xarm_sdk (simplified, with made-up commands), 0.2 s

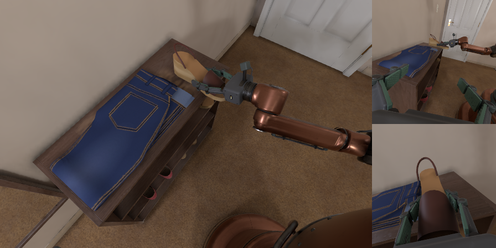R 636 -415 678, 95 -3 -32, -4 -100 0, 72. L 522 203 732, 24 -93 -27, -97 -22 -11, 138. Camera 403 16 1232, 27 -37 -89, -81 -59 0
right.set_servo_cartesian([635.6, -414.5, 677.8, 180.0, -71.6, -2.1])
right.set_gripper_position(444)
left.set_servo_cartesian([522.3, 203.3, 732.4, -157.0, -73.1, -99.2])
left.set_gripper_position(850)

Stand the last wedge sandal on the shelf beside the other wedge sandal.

right.set_servo_cartesian([569.4, -404.9, 679.5, 181.1, -72.2, -2.1])
right.set_gripper_position(328)
left.set_servo_cartesian([522.1, 203.4, 732.6, -156.9, -73.1, -99.3])
